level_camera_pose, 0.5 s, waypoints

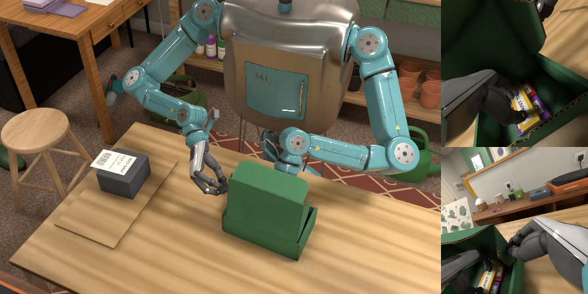R -12 877 783, 73 50 -47, -57 6 -82, 0, tips 14 45 122, 23 51 125, 4 52 124. L 109 966 753, -1 100 -1, 44 1 90, 39, tips 15 -19 124, 20 -72 125, 4 -74 125. Base. Camera 1728, -2 68 73, 100 2 0
R497719446573550453443506418000t500500500i500500500m500500500 L527741438499600499544501590039t500500500i500500500m500500500 B500500500

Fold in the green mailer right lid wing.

R504718437555539426418506443000t502507498i498493498m500498500 L528743438500600500544500590040t501499501i501497500m500499500
